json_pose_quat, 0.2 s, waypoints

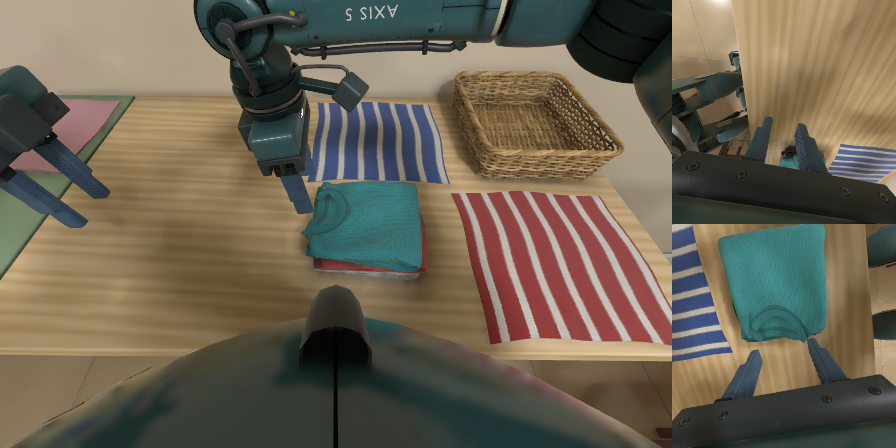R 408 42 122, 0 -18 -98, -100 1 0, 61. L 332 273 172, -1 -25 -97, 99 -16 3, 31. Base. Head 0 52. Camera 104 1 425, 62 0 -79, 0 -100 0
{"right": {"position": [0.408, 0.042, 0.122], "rotation": [0.063, 0.702, -0.706, 0.064], "gripper": 0.061}, "left": {"position": [0.332, 0.273, 0.172], "rotation": [0.092, 0.758, 0.641, -0.085], "gripper": 0.031}, "base": [0.000, 0.000, 0.000], "head": [-0.001, 0.906]}

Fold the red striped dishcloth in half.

{"right": {"position": [0.409, 0.041, 0.122], "rotation": [0.061, 0.702, -0.706, 0.064]}, "base": [-0.001, -0.017, 0.002], "head": [0.001, 0.906]}
